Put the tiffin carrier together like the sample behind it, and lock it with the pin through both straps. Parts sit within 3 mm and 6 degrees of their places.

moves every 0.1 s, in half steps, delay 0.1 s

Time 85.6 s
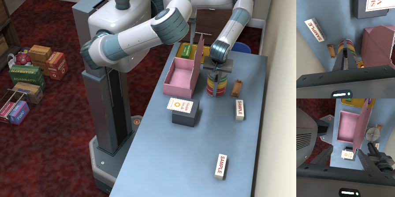C547 R530750574500600500596500472097e513671492 L575799561509594534404500527013e606719612

hold
L498500500498502500527
hold
hold
hold
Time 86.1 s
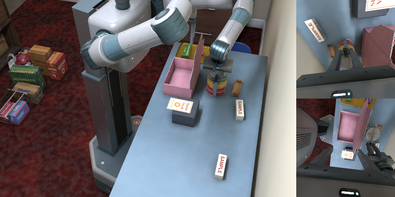C547 R530750574500600500596500472097e513671492 L575799561509594533404500528040e606719613

L498494498
L496480492
L493460484e491470486
L491442478e487458481
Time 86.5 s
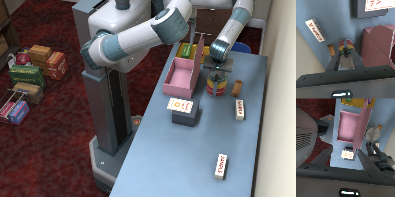C547 R530750574500600500596500472097e513671492 L575797560509594533404500528040e605717612

L489428470
L488418464
L486412461
L486410457
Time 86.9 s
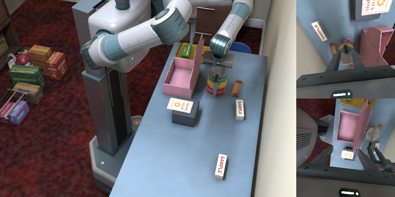C547 R530750574500600500596500472097e513671492 L574785555509594533404500528040e603709608

L486418461
L489434468e479458473
L491456480
L494476490
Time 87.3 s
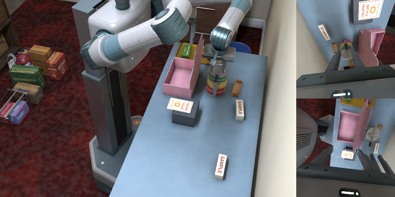C547 R530750574500600500596500472097e513671492 L572772549509594533404500528040e599702603

hold
hold
hold
hold
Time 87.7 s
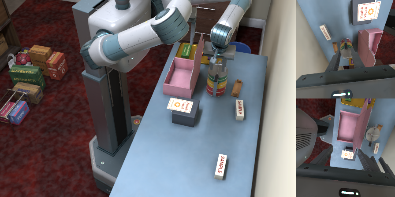C547 R530750574500600500596500472097e513671492 L571770548509594533404500528040e599701603

hold
hold
hold
hold
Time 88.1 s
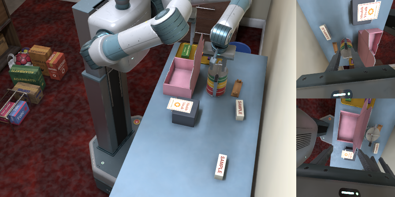C547 R530750574500600500596500472097e513671492 L571770548509594533404500528040e599701603

hold
hold
hold
hold
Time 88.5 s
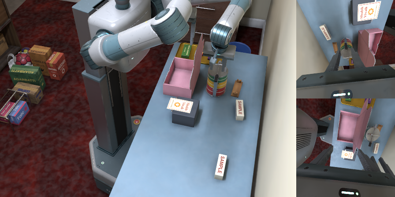C547 R530750574500600500596500472097e513671492 L571770548509594533404500528040e599701603

done
